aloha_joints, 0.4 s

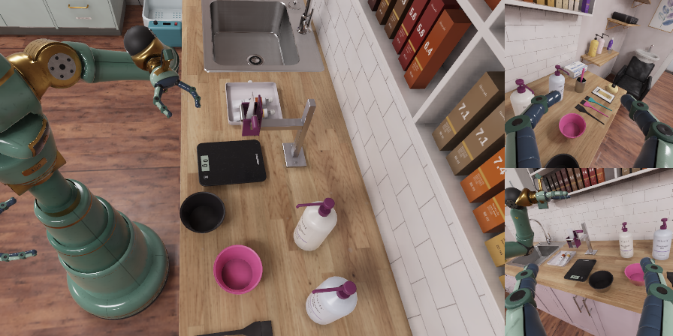R joints 24 29 9 134 98 -75 82, 318 -92 407, 30 95 -8, 93 -31 -18, 83, tips 0 -49 96, 0 49 97. L joints 24 59 20 140 -118 72 -53, 366 242 466, 95 -27 -19, -24 -96 17, 51, tips 0 33 97, 0 -29 97. Torso joints 555. Camera 713 -43 961, -28 46 -84, 77 63 9
[0.418, 1.029, 0.353, 2.447, -2.063, 1.254, -0.924, 0.61, 0.000, 0.033, 0.097, 0.000, -0.029, 0.097, 0.424, 0.498, 0.163, 2.337, 1.719, -1.302, 1.435, 1.00, 0.000, -0.049, 0.096, 0.000, 0.049, 0.097, 0.555]

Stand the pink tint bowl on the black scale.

[0.371, 0.953, 0.014, 2.370, -2.319, 1.113, -1.064, 0.38, 0.000, 0.022, 0.096, 0.000, -0.019, 0.097, 0.423, 0.498, 0.164, 2.338, 1.719, -1.302, 1.435, 1.00, 0.000, -0.049, 0.096, 0.000, 0.049, 0.097, 0.555]
